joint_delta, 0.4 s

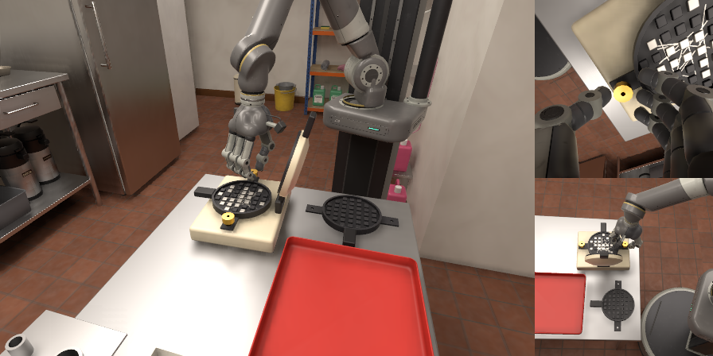R joints 52 27 46 117 -42 52 4, 529 -108 92, 5 -1 -100, 99 -12 5, 33, tips 0 -29 176, 30 27 178, 0 27 178, -30 27 178. Torso joints 673. Base. Camera 1097 369 497, -69 -51 -51, -60 80 0

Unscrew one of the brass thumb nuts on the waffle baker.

R400472391494553497940501t500501499i500499500m500501500r500500500 B500500500
